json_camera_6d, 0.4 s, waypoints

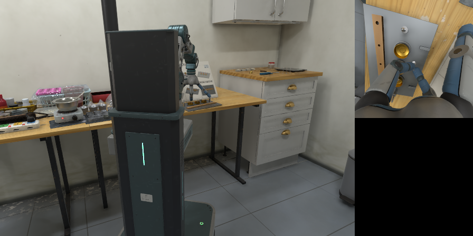R 94 -136 1531, 2 95 30, 3 -31 95, 0, tips 0 -9 158, 123 0 139, 0 9 158, -122 0 140. Base. Camera 391, -2 -95 -31
{"arm": {"position": [0.094, -0.136, 1.531], "rotation": [-0.999, 0.011, 0.035, 0.030, -0.306, 0.952], "gripper": 0.000, "thumb": [0.000, -0.009, 0.158], "index": [0.123, 0.000, 0.139], "middle": [0.000, 0.009, 0.158], "ring": [-0.122, 0.000, 0.140]}, "base": [0.000, 0.000, 0.000]}

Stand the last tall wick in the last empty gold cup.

{"arm": {"position": [0.094, -0.139, 1.530], "rotation": [-0.999, 0.011, 0.035, 0.030, -0.306, 0.952], "gripper": 0.000, "thumb": [0.000, -0.008, 0.157], "index": [0.121, 0.000, 0.141], "middle": [0.000, 0.007, 0.156], "ring": [-0.119, 0.000, 0.142]}, "base": [0.000, 0.000, 0.000]}
